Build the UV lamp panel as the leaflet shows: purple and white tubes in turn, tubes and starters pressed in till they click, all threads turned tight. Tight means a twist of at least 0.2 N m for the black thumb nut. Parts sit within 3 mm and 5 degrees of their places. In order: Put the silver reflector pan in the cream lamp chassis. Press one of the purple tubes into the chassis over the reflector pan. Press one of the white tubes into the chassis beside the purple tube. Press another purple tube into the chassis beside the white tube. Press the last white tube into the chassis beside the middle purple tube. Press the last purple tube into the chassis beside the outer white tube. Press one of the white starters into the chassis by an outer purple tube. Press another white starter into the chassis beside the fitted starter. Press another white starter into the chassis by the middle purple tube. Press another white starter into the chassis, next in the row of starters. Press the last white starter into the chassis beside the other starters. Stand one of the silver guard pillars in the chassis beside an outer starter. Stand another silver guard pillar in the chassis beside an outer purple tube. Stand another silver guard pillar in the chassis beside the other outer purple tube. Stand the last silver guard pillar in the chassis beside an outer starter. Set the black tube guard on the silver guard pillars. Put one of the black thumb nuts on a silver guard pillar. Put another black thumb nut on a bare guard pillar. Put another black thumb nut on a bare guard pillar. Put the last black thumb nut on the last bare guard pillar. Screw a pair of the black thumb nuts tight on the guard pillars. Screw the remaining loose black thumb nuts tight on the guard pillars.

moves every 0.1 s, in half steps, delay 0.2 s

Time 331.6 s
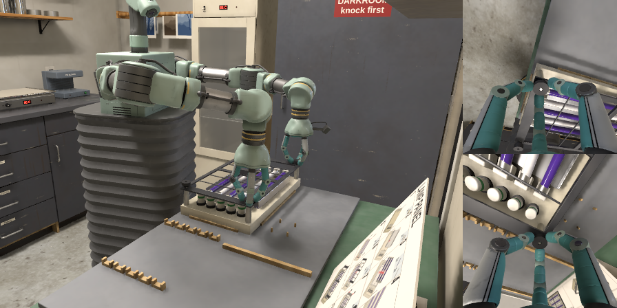C518 R512601470497600497584501446023t500480648i517510648m484509648e446527456 L558602551500600499530498405026t500525646i514487646m485489646e519539612

R498496504500546500500t500524486i472485480m527484480 Lt500499500i505499500m495498500
R498496504500558500500t500523487i473485481m525483481 Li505500500
R500494503499566498500t500524487i471485480m525480480 Li503500501m497499501
R500494503499568498500t500526485i467484476m526477477 Lt500501501i502501501
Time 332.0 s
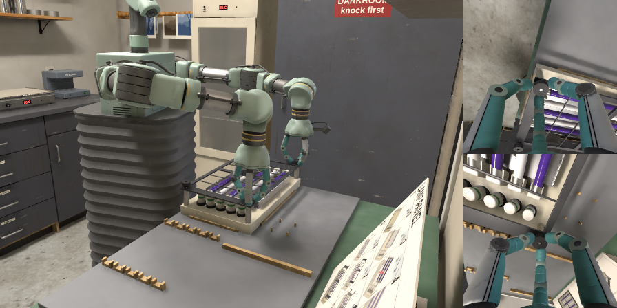C518 R512601470496600499567502426019t500483646i517507646m488512646e446527456 L558602551500600499530499405032t500524646i519487646m480488646e519539612

R501494504499568498500t500529482i462485472m527474474
R502494506500562500500t500530480i459486469m525472473
R500496503500494500500i458489469m522470474
Rt501530481i456491470m519468475
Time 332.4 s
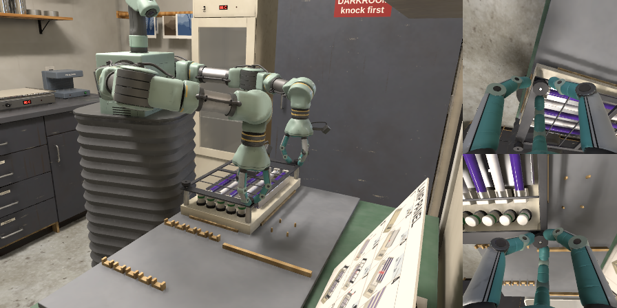C518 R511601469496600500537501407020t500482646i521502646m495514644e446529456 L558602551501600499530498405034t500525647i521487647m479487647e519539612

Rt501530481i455493469m518467475
R501496504t501530481m519467475
hold
Rt501530481i456491469m519465474
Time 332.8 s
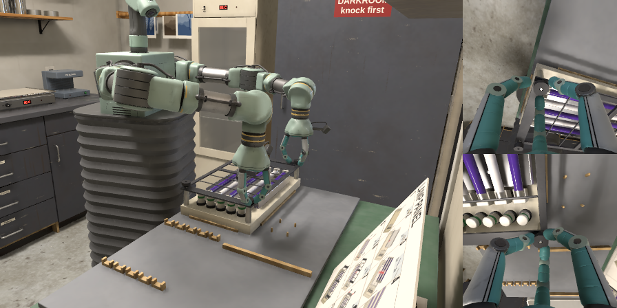C518 R511601469496600500545502410019t500483646i520504646m494514644e446529456 L558602552500600498530498405034t500525647i521487647m478487647e519539612

R501496504500514500500t502530481
R501496504500530500500t502530480i456492468m519464473 Lm500501500
R501496504500546500500t502530481m518463473
R501496504497554500500t502530481i455493469 Lm499501500
R500496503500496500500t502530481i455495469m517461473
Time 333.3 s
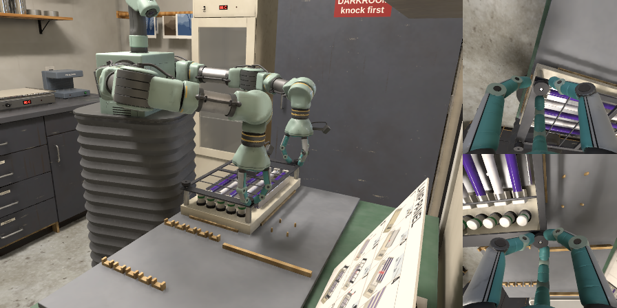C518 R511601469496600501533502406019t500482646i520503646m494514644e446529456 L558602551500600499530499405034t500525647i521487647m479488647e519539612

Rt502530480i453497468m516460472
Rt502529481i452496467m522472474 Lm500499500
R498498494t500527482i462481470m527501482
Rt500523485i472478474
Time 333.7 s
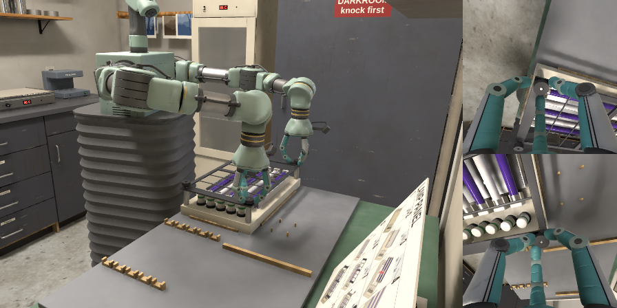C518 R513601471496600501536502407014t500486644i513510645m491488638e447529456 L558602552500600498530498405034t500525647i521487647m478489646e519539612

Rt500517489i477482479m522500486
R481494482t500507496i489493493m509499495
R480498485t500498501i501504501m500498500
R481492487t500497500i502505501m499499500
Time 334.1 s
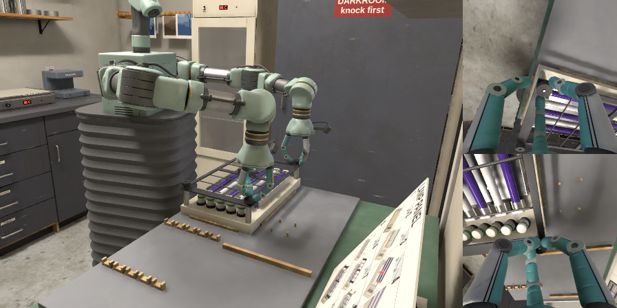C518 R514600471497600501535502406005t500493641i507505642m491486636e446529456 L559602552500600498530498405034t500525647i521487647m478488646e519539613

R483486488t500497500i501508500m500501499
R488480492t500497499i499508499m500503499
R493476498t500491502i504506500m491511504
R500478503t500489504i507502501m490516507
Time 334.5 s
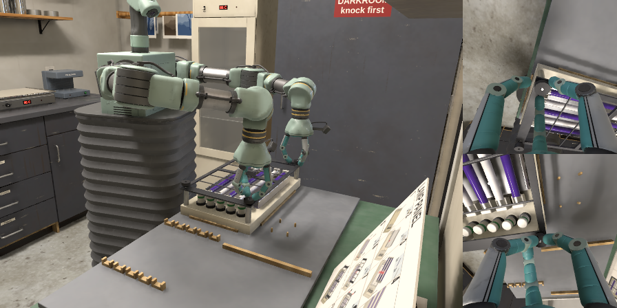C518 R511599469496600501534502406016t500489642i514511645m487484637e444528455 L558602551500600499530498405034t500525647i521487647m479487647e519539612

Rt500489504i509500503m492520508
Ri506499502m494515506
Rt500496501i504499501m498512503
Rm499508502
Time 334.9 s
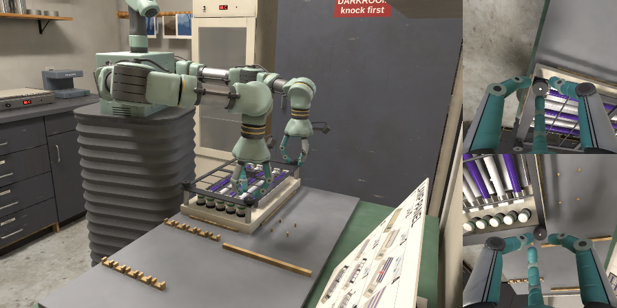C518 R511596469496600501534502406029t500478645i519514646m479502644e445526456 L558602551500600499530498405034t500525647i521487647m478488646e519539612

R496496501t500498501m500506501
hold
R498496504500488500500
R498496504500454500500
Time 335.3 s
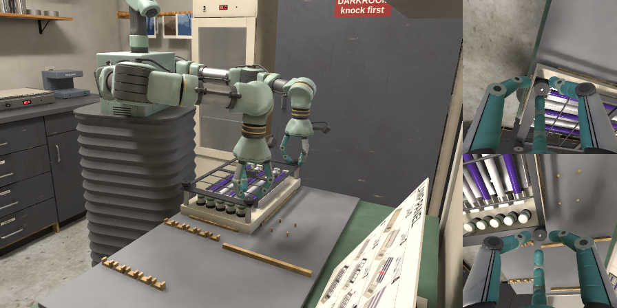C518 R511596469495600501534502406035t500475646i522513646m478512646e445526456 L558602551500600499530499405034t500525647i521487647m479487646e519539612

R498496504500420500500
R498498504499398498500
R498498504499408498500
R497500503500440500500
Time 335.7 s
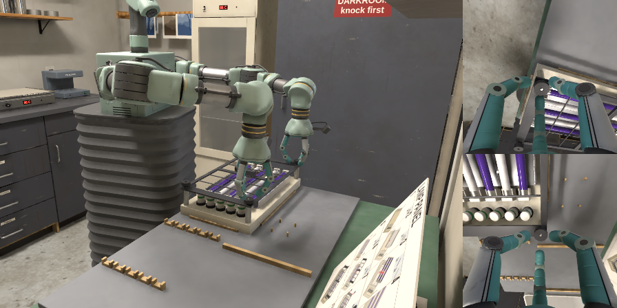C518 R511596469495600500561502421036t500474647i522513646m477513647e445525456 L558602552500600499530499405034t500525647i521487647m478487646e519539612

R498498501
hold
hold
hold
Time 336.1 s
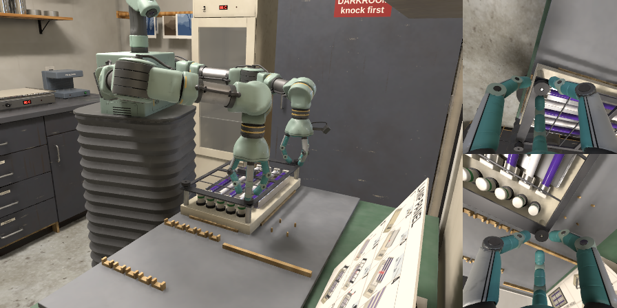C518 R511596469496600498584502446036t500474647i522513646m477513647e445524456 L558602552500600499530499405034t500525647i521487647m478487646e519539612

R499506506
R502516509
R502522509
R499520506
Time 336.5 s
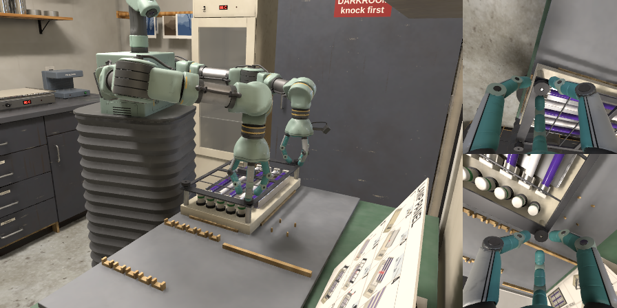C518 R512598469496600498584502446036t500474647i522513646m477513647e446525456 L558602552500600499530499405034t500525647i521487647m478487646e519539612

R500512503
R498504501
hold
hold
